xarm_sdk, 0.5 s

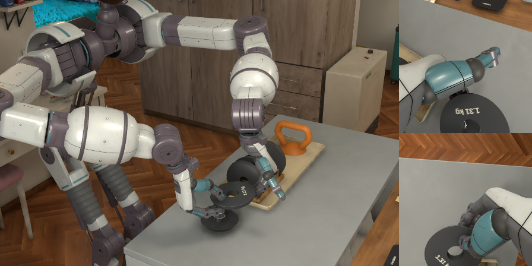R 696 -256 146, 44 76 -48, -24 -42 -88, 11, tips 21 48 151, 36 79 156, 12 80 157. L 746 -173 135, -25 -44 -86, -42 -76 50, 0, tips 123 -79 91, 29 -57 148, 6 -60 147. Base. Camera 1369 -1358 1004, -49 75 -45, 84 54 -3
right.set_servo_cartesian([696.0, -256.4, 146.4, -118.7, -0.2, -29.8])
right.set_gripper_position(81)
right.move_thumb(21.2, 47.7, 150.9)
right.move_index(35.6, 79.1, 155.6)
right.move_middle(12.5, 79.6, 157.5)
left.set_servo_cartesian([746.2, -172.5, 134.5, 149.8, 0.4, -29.2])
left.set_gripper_position(0)
left.move_thumb(122.9, -79.3, 90.9)
left.move_index(29.1, -56.8, 147.9)
left.move_middle(6.5, -59.8, 147.3)
base.move(0.0, 0.0, 0.0)

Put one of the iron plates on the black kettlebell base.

right.set_servo_cartesian([674.0, -244.2, 146.8, -120.3, -0.2, -34.8])
right.set_gripper_position(0)
right.move_thumb(28.4, 69.4, 144.2)
right.move_index(31.1, 57.6, 147.6)
right.move_middle(7.6, 52.5, 142.5)
left.set_servo_cartesian([729.9, -166.6, 139.9, 150.1, 0.1, -33.9])
left.set_gripper_position(4)
left.move_thumb(123.3, -79.3, 91.1)
left.move_index(30.4, -59.2, 149.5)
left.move_middle(7.4, -53.8, 144.1)
